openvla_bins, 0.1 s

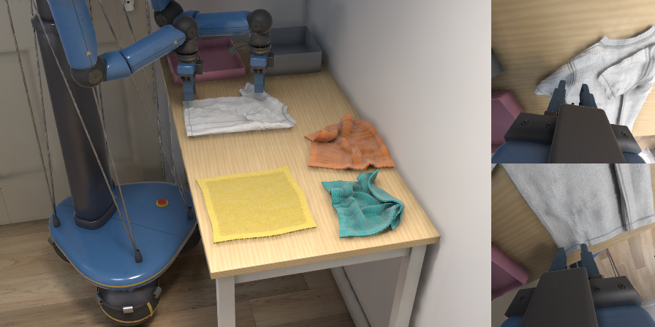R -176 -223 2037, 1 80 60, -12 59 -80, 30. L 45 -252 2074, 0 80 60, -12 59 -80, 30. Base. Camera 1093, 0 -80 -60

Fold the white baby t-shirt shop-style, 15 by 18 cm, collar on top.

128 128 128 128 128 128 82 128 128 128 128 128 128 81 129 123 135
